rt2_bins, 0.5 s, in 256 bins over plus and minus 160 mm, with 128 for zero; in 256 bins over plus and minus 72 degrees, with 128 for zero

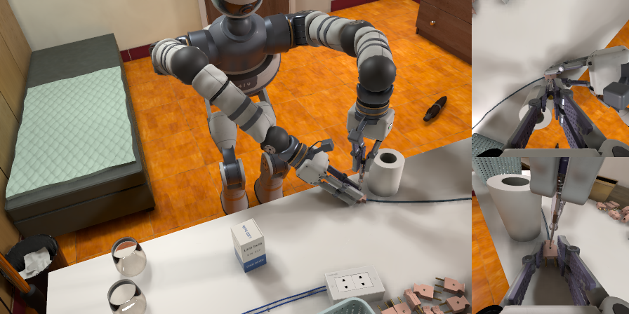R 590 140 26, 51 68 -52, 83 -54 11, 25. L 598 154 127, 0 0 -100, -77 -64 0, 10. Camera 1192 -226 766, -74 11 -66, 24 97 -11

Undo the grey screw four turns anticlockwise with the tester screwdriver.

0 128 128 128 128 128 128 255 128 128 127 128 128 116 255
